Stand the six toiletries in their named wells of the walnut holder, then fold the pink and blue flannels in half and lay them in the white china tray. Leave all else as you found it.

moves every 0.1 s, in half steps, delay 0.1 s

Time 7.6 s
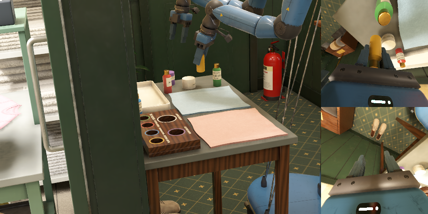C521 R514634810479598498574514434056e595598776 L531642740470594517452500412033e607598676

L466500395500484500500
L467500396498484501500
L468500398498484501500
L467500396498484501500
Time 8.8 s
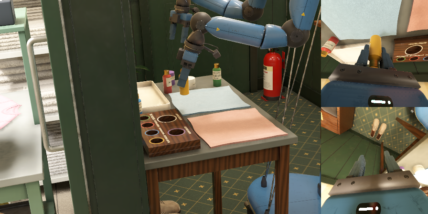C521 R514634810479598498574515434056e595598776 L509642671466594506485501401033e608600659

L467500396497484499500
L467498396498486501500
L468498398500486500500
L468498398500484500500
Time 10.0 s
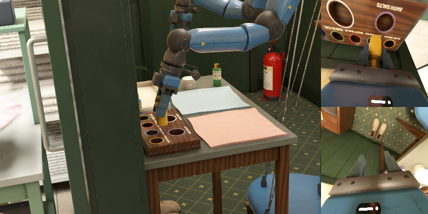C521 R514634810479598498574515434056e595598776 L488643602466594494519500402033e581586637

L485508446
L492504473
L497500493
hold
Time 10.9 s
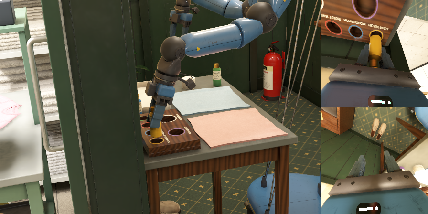C521 R514634810479598498574515434056e595598776 L483645589466594493522500402033e574579629

L501498502
hold
L501498502
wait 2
L499514498
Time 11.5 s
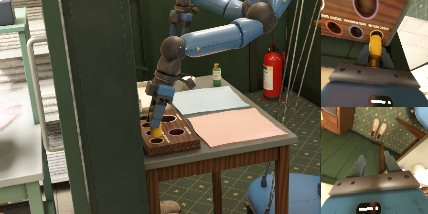C521 R514634810479598498574515434056e595598776 L483645589466594493522500402033e574579629

L499528498
L499530498
L500526500
L500524500
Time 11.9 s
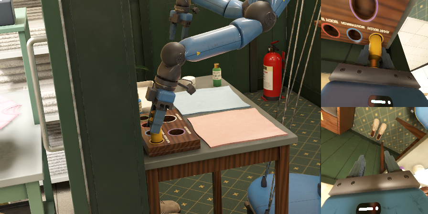C521 R514634810479598498574515434056e595598776 L483650589466594493522500402033e573578629

L500522500
L500512500
L501504502
hold
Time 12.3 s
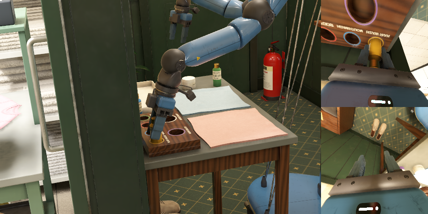C521 R514634810479598498574515434056e595598776 L483654589466594493522500402033e571576628

hold
L503502501500498500514
hold
R500498500
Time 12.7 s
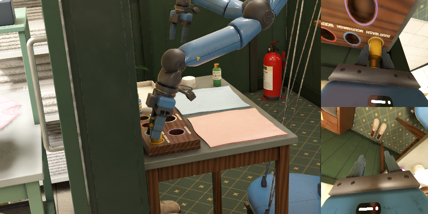C521 R514634810479598498574515434056e595598776 L483654589466594492522500402033e572577628

L500500500
hold
hold
hold
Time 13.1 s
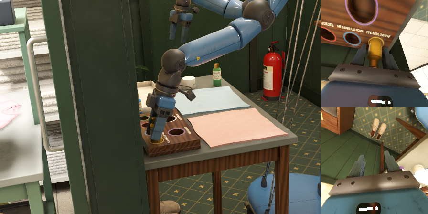C521 R514633810479598498574515434056e595598776 L483654589466594492522500403047e572577628

hold
L503470501
L501438502
L499412503
L497404512500500500507
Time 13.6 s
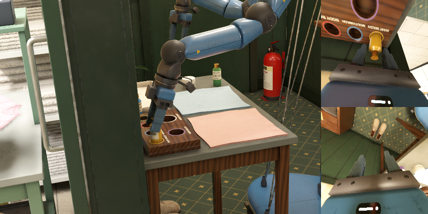C521 R514633810479598498574515434056e595598776 L483645589466594492522500403047e574579629

L489436549
L477478587
L473500606
L472504611
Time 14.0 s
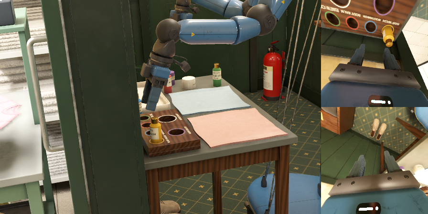C521 R515633810479598498574515434056e595598776 L480634602466594492522500403054e574581635

L472504611
L473506608502502499500
L473506608
L473506608
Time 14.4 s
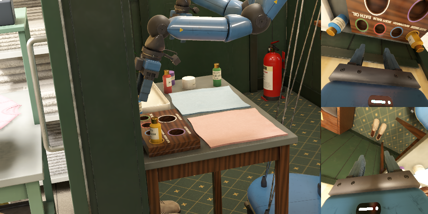C521 R514633810479598498574515434056e595598776 L474635627467594492522500402054e572582645

L473504608
L474504604
L478504584
L485502561
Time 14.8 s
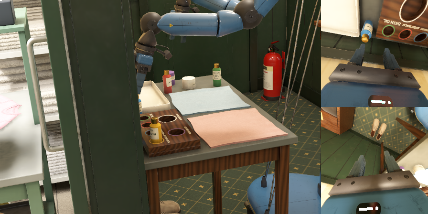C521 R514633810479598498574515434056e595598776 L468636650467594492522500402054e568580655

L492500532
L498500510
hold
hold
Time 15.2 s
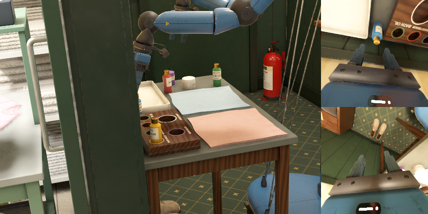C521 R514633810479598498574515434056e595598776 L467637656466594492522500402054e566578658

hold
hold
L502518499
L505540496
L503556497
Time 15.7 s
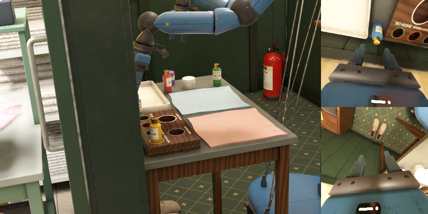C521 R514633810479598498574515434056e595598776 L467638656467594493522500402054e566578658

L502566499
L500556500
L500540500500500500460
L500522500500500500460
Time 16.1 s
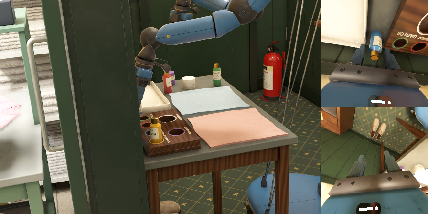C521 R514633810479598498574515434056e595598776 L467651655467594493522500402054e564576658

L501510502500500500460
L502504499500500500460
L500500500500500500466
hold
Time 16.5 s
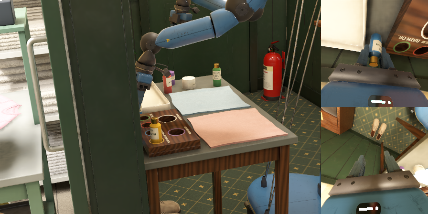C521 R514633810479598498574515434056e595598776 L467655655467594493522500402033e562574658

hold
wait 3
L500476500
L501452497
L505434487
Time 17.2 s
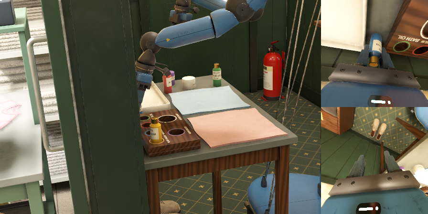C521 R514633810479598498574514434056e595598776 L467653655467594493522500402033e563575658

L510430469
L517456440
L522486416
L523500404
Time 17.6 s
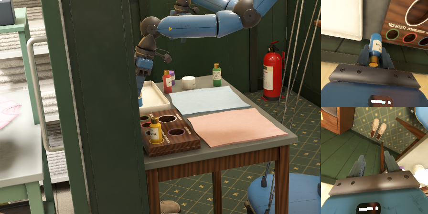C521 R514633810479598498574514434056e595598776 L469640648467594493522500402033e568580655

L523502404
L524502406
L526500405
L526504405498500501500
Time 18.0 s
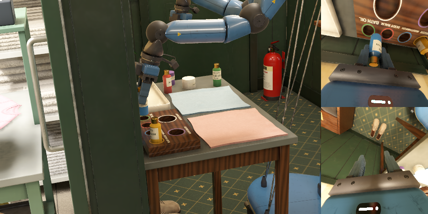C521 R514633810479598498574515434056e595598776 L474640627467594493522500402033e572582646

L525510413
L519514430
L512510453
L505506476
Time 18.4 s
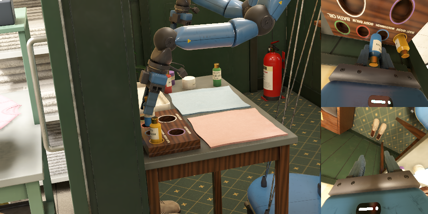C521 R514633810479598498574515434056e595598776 L479642609466594492522500402033e574582639

hold
L500498500
hold
hold
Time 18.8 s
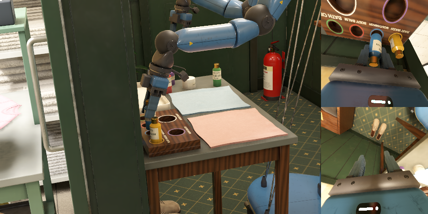C521 R514633810479598498574515434056e595598776 L480643605467594492522500402033e574582637

L502510499
L501520497
L499524498
L500524500
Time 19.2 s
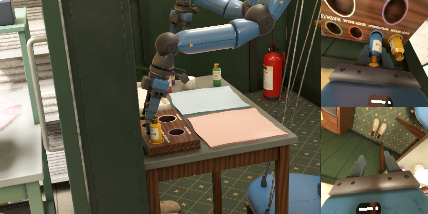C521 R514633810479598498574515434056e595598776 L480646605467594492522500402033e574582637

L500526500
L500524500
hold
L503504501
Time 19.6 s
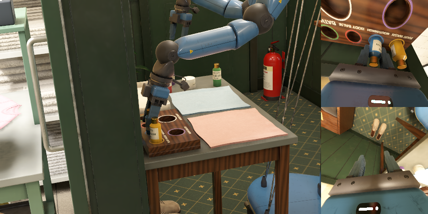C521 R514633810479598498574515434056e595598776 L480651605467594492522500402033e573581637

hold
hold
L500502500500500500514
L500500500
hold
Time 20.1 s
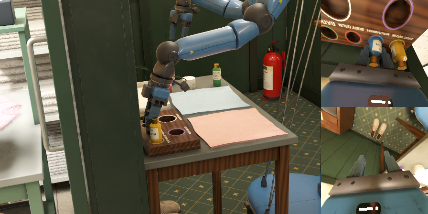C521 R514633810479598498574515434056e595598776 L480652605466594492522500402033e573581637

hold
hold
hold
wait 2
L502472499
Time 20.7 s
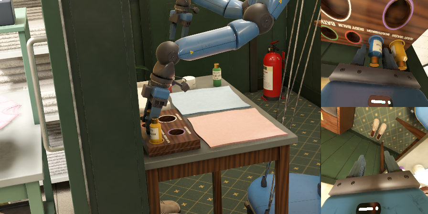C521 R514633810479598498574515434056e595598776 L480652605466594492522500402047e573581637

L500444500
L500420500
L502410505501500497507
L506428534
